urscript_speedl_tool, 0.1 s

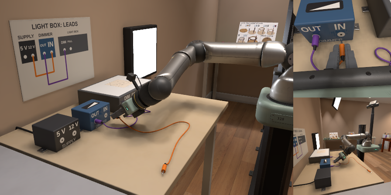R -118 378 880, -71 58 39, 48 0 88, 10. Base. Camera 1220, 0 33 94, 100 0 0

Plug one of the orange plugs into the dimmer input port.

speedl(in_tool([0.018, -0.006, 0.025, 0.00, 0.00, 0.00]), a=5)
rq_move(254)
set_base([0.000, 0.000, 0.00])
